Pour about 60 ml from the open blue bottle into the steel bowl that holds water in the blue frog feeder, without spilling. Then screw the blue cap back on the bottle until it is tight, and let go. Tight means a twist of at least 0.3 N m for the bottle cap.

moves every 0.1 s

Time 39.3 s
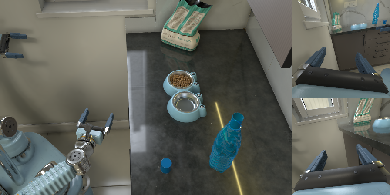C550 R454740435521507597598499479094e379748329 L356733528600507500498532405094e296722448

R500499500 L500499500
R500496500 L500496500
R500490500e500491500 L500490500e500491500
R500482500e500483499 L500482500e500482500
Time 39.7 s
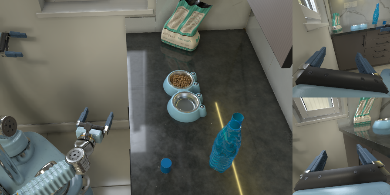C550 R454737435521507598598499479094e379747330 L356730528600507500498532405094e296721448

R500476500e500477500 L500476500e500477500
R500472500e499476502 L500472500e500478500
R500472500e499476502 L500472500e500478499
R500476500e500478501 L500476499e500478500
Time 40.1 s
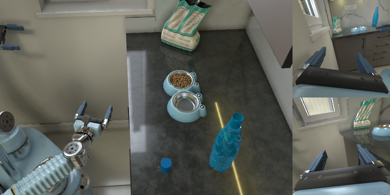C550 R454727435521507597598499479094e379737330 L356720528600507500498532405094e296712448

R500479500e500479499 L500479500e500478500
R500479500e500479499 L500479500e500479500
R500480500e500480499 L500480500e500479500
R500485500e501482498 L500485500e500480500
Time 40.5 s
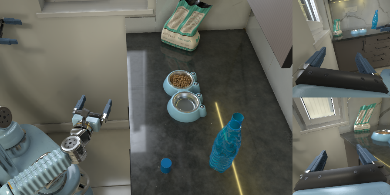C550 R454719435521507598598499479094e379728330 L356712528600507500498532405094e296703448

R500493500 L500493500e500488500
hold
hold
hold
hold
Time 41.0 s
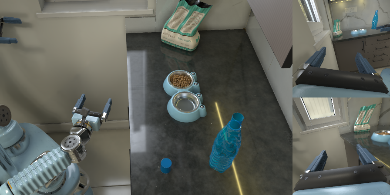C550 R454718435521507598598499479094e380726329 L356711528600507500498532405094e296700448

R506498496500502500500
R514497491500506500500
R527495484501511500500
R537494478501515499500
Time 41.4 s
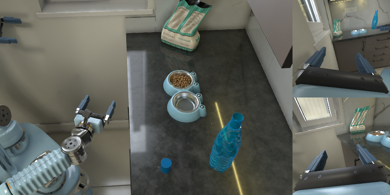C550 R460717431529506595596499471094e378725331 L356711528600507500498532405094e296700448

R543494473501517499500
R545494471500518499500
R546494471500519499500
R546493470501519499500
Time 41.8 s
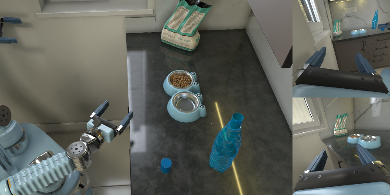C550 R479715420552505585585498448094e378721334 L356711528600507500498532405094e296700448

R546493470501519499500
R545493470501519499500
R545493470501519499500
R545494470501519499500
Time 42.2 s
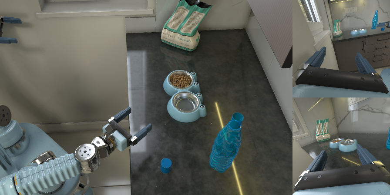C550 R498713408572504569569498428094e382717337 L356711528600507500498532405094e296700448

R545493469501519499500
R544493469501519499500
R544493469501520499500
R544493469501520499500
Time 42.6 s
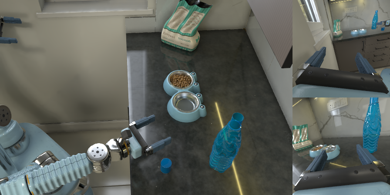C550 R517710395588502547547499412094e392715337 L356711528600507500498532405094e296700448

R543493469501519499500e529495504
R542493469501519499500e529493507
R540493470501519499500e530493509
R538493472501518499500e529493511
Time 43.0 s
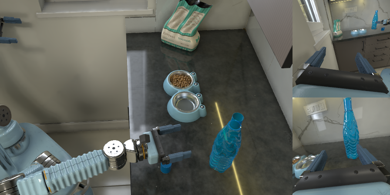C550 R535708382598501522522500402094e404712340 L356711528600507500498532405094e296700448

R528494479500513499500e522494511
R517495486500508499500
R508497493500505499500
hold
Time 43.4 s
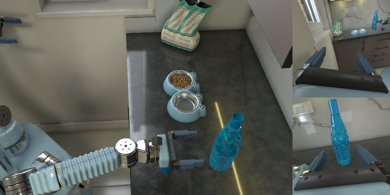C550 R544707376600500509509500400094e411711344 L356711528600507500498532405094e296700448

hold
hold
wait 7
R499497499
R499496499
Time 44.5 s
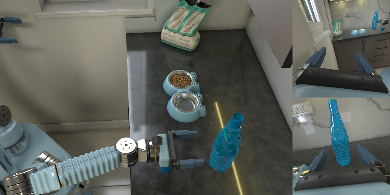C550 R544707375600500508508500400094e411711344 L356711528600507500498532405094e296700448

hold
hold
hold
R508502502
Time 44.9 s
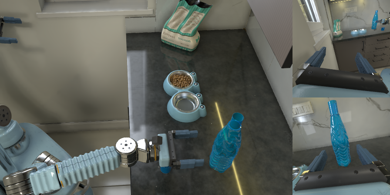C550 R544707375600500508508500400094e411710344 L356711528600507500498532405094e296700448

R518504504
R531506506
R539506506
R542504506500499500500
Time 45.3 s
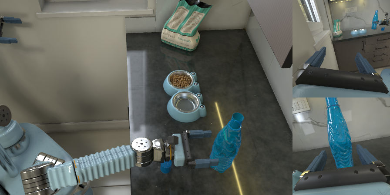C550 R556710377600500508508500400094e422710348 L356711528600507500498532405094e296700448

R540501504
R532498502500500500500
R524497502
R514497501
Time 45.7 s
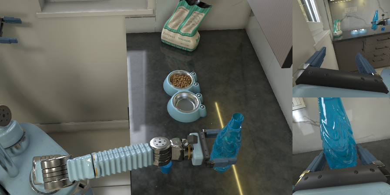C550 R572710379600500509509500400094e434711356 L356711528600507500498532405094e296700448

R508497501
hold
R500498500
hold
hold
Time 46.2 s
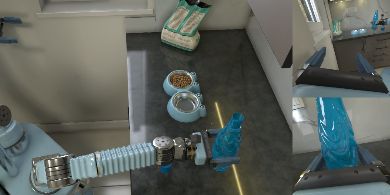C550 R573710379600500508508500400094e436711357 L356711528600507500498532405094e296700448

R499498500500500500460
R499498500500500500460
R499498500500500500460
R499498501500500500490
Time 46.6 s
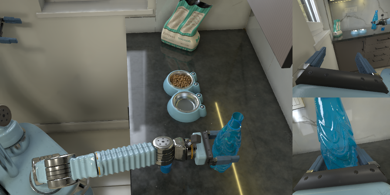C550 R573710379600500508508500400082e436711357 L356711528600507500498532405094e296700448

R499497501500500500490
R499494501500500500490
R498490500
R496482499
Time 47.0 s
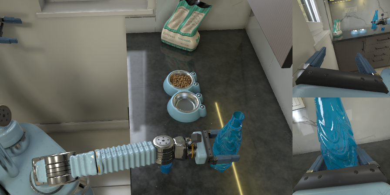C550 R573709379600501508508500400082e436710358 L356711528600507500498532405094e296700448

R493476499
R492476499
R493481500
R496489500
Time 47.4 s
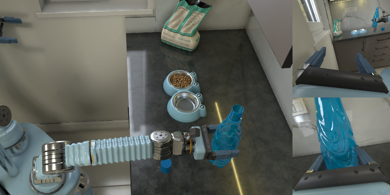C550 R571701379600501508508500400082e433706365 L356711528600507500498532405094e296700448

hold
hold
hold
R498497500
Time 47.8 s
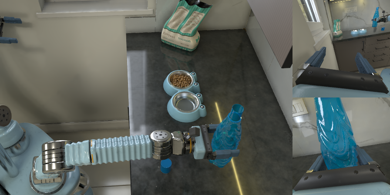C550 R571701379600500508508500400082e433706365 L356711528600507500498532405094e296700448

R497497501498500499500
R496498502495500499500
R494499504491500499500
R491500508486500499500
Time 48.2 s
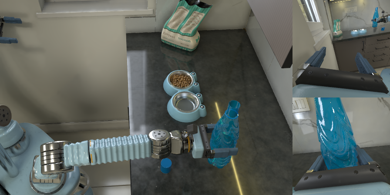C550 R569701380600500508508490401082e432705365 L356711528600507500498532405094e296700448

R489501509483500499500
R489502509482500499500
R489502510482500498500
R489502510482500498500
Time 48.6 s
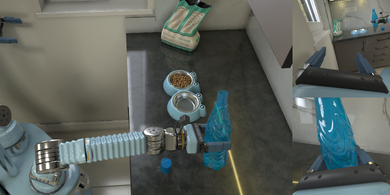C550 R565703385600500508507464407082e428704365 L356711528600507500498532405094e296700448

R490502510482499499500
R490502509482499499500
R490503510482500498500
R489503510482500498500
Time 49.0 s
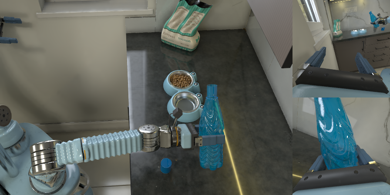C550 R561706389600500508506441420082e426703364 L356711528600507500498532405094e296700448

R489504510482500499500
R490505509481500499500
R490506509481499499500
R490508509482499498500
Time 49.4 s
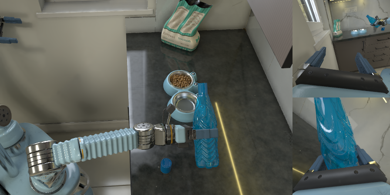C550 R557709392600500508505421439082e423703363 L356711528600507500498532405094e296700448

R489510509482500498500
R490512511482500499500
R491514509481500499500
R492514506481500499500
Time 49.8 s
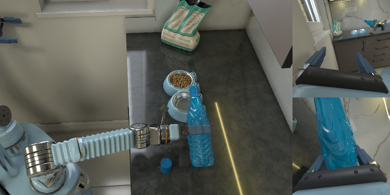C550 R553715396600500508503407462082e422703362 L356711528600507500498532405094e296700448

R494510503483500499500
R497504500485500499500
R499501499488500499500
R499499498490500499500
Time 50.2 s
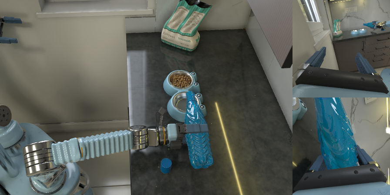C550 R553718397600500508502402480082e421703363 L356711528600507500498532405094e296700448

R499498499492500499500
R499497499495500500500
R499497500498500500500
hold
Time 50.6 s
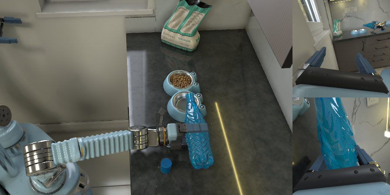C550 R553718396600500508501401487082e421702363 L356711528600507500498532405094e296700448

hold
hold
hold
hold
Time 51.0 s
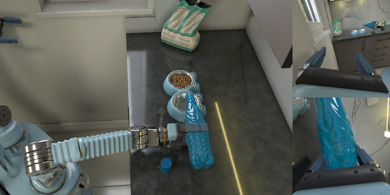C550 R553718396600500508501401487082e421702363 L356711528600507500498532405094e296700448

R499497499499500500500
hold
hold
hold
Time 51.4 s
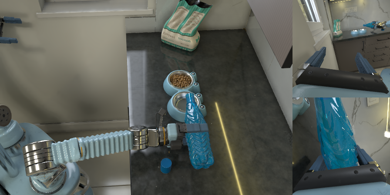C550 R553718396600500508501401488082e421702363 L356711528600507500498532405094e296700448

hold
hold
hold
hold
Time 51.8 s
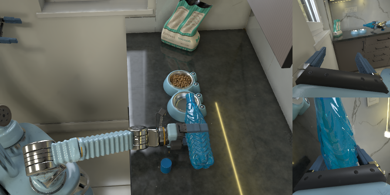C550 R553718396600500508501401488082e421702363 L356711528600507500498532405094e296700448

hold
hold
hold
R498497500498500499500
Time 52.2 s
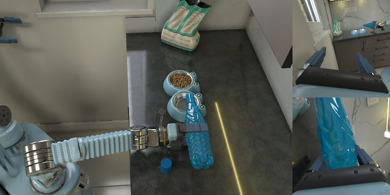C550 R553718396600500508501401488082e421702363 L356711528600507500498532405094e296700448

R498497500496500499500
R499497500495500499500
R499497500495500500500
R499496499496500500500
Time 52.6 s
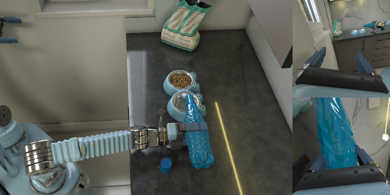C550 R552718396600500508501400495082e421702363 L356711528600507500498532405094e296700448

R499495499
R499495500
hold
hold
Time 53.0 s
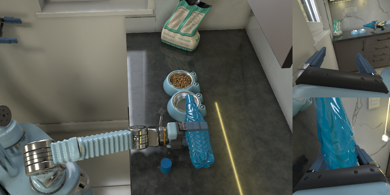C550 R553718396600500508501400496082e421702363 L356711528600507500498532405094e296700448

hold
hold
hold
hold
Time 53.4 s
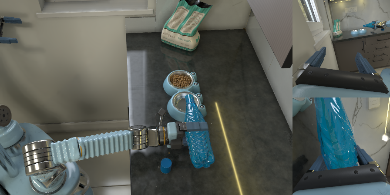C550 R553718396600500508501400496082e421702363 L356711528600507500498532405094e296700448

hold
hold
hold
hold
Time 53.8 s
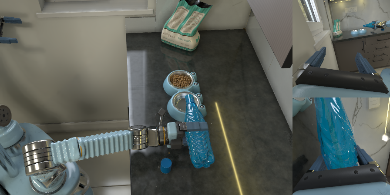C550 R553718396600500508501400496082e421702363 L356711528600507500498532405094e296700448

hold
hold
hold
hold
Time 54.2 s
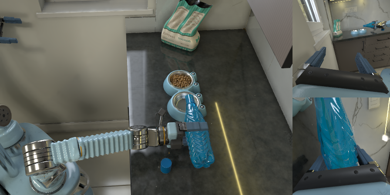C550 R553718396600500508501400496082e421702363 L356711528600507500498532405094e296700448

hold
hold
hold
hold
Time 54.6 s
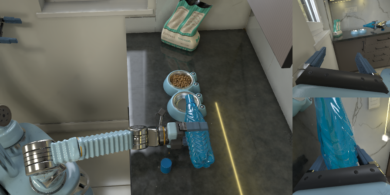C550 R553718396600500508501400496082e421702363 L356711528600507500498532405094e296700448

hold
hold
R499497500499500500500
R499496500
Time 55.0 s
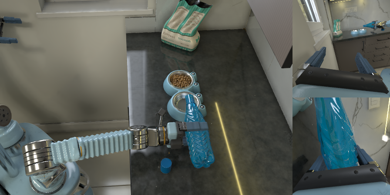C550 R553717396600500508501400497082e421702363 L356711528600507500498532405094e296700448

R499495500498500499500
hold
hold
hold
